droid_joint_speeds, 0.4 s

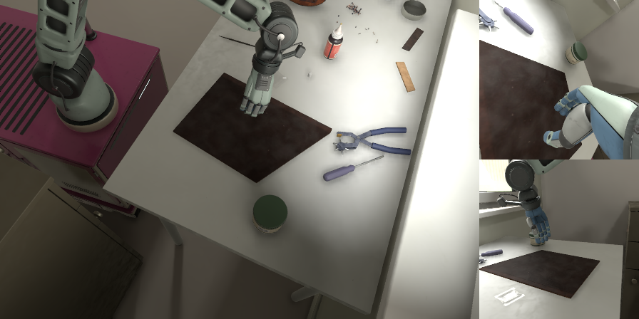R joints -9 20 0 101 -21 70 88, 812 -28 110, -29 24 -93, 23 -92 -31, 38, tips 12 14 104, 18 65 106, 3 65 105, -10 66 102, -23 67 92. Camera 914 -557 846, -11 43 -90, 95 31 3

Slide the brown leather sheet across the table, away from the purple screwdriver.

[-0.34, 0.32, -0.14, -0.24, -0.19, 0.29, 0.86, 0.53, 0.000, 0.000, 0.000, 0.000, 0.000, 0.000, 0.000, 0.000, 0.000, 0.000, 0.000, 0.000, 0.000, 0.000, 0.000]
